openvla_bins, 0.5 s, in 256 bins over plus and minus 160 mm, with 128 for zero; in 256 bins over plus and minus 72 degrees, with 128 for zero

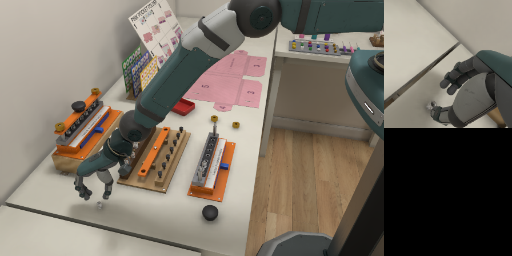R -250 174 824, -3 86 51, -100 -7 5, 32, tips 15 24 124, 24 71 125, 6 70 125. Base. Camera 1486, 0 -80 -60

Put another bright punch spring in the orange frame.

128 131 129 139 118 118 89 128 126 128 128 127 128 129 128 128 128 128 128
